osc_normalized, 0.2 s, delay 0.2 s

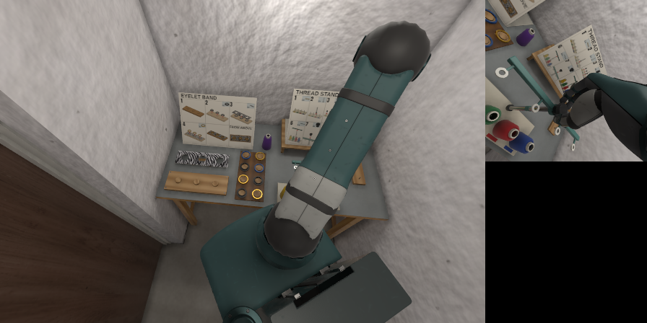R 276 -368 307, -25 -26 -93, 85 -51 -9, 23, tips 15 26 125, 21 66 126, 4 63 126. Base. Camera 1 143 1073, 46 -23 -86, -44 -90 0

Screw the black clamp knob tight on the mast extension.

[-0.002, -0.007, 0.002, 0.101, -0.173, -0.290, 0.91, 0.007, 0.014, -0.007, -0.002, -0.018, -0.006, 0.005, -0.017, 0.001, 0.000, 0.000, 0.000]
